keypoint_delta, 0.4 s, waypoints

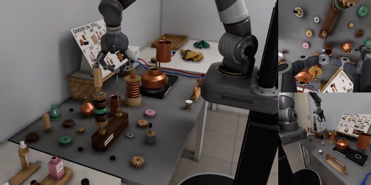R -98 404 1032, 1 99 14, -100 0 5, 25, tips 0 -27 158, 30 99 175, 0 22 160, -30 95 176. Base. Camera 1477, 0 44 90, 100 0 0

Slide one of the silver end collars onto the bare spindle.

R500513485485500500515500498t500505499i500500500m500492497r500500500 B500500500
